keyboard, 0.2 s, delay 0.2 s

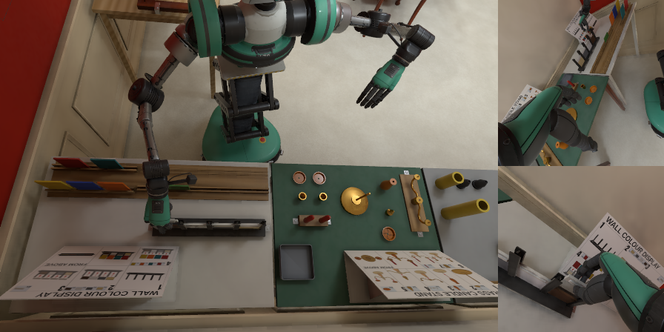R -179 935 143, -1 100 -8, 0 -8 -100, 8, tips 15 35 124, 23 57 125, 6 58 125, -10 42 56, -22 42 51. L 517 776 596, -1 100 0, 63 1 77, 90, tips 15 6 125, 21 -99 125, 4 -99 125, -12 -100 122, -28 -100 105. Base. Camera 1083, 10 93 35, 99 -10 0

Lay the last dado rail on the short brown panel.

R> f6 x8
